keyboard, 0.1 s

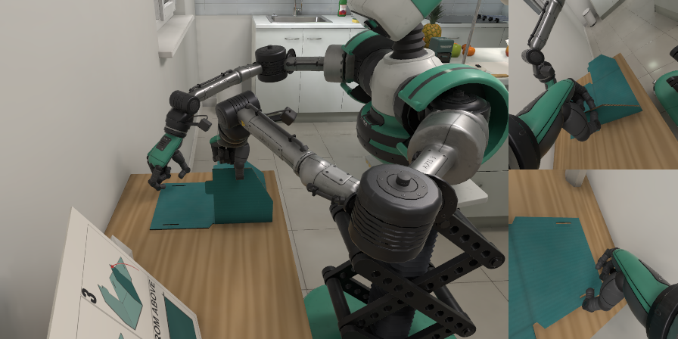R -217 530 894, 12 99 12, -71 17 -69, 27, tips 16 17 106, 16 76 107, 6 44 75, -10 40 66, -21 39 60. L -36 427 759, -1 100 0, 21 0 -98, 0, tips 17 -33 107, 20 -48 104, 7 -45 62, -10 -43 56, -22 -42 50. Base. Camera 555, 0 48 88, 100 -1 0

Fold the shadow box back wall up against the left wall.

R> a5 f4 w1 x1
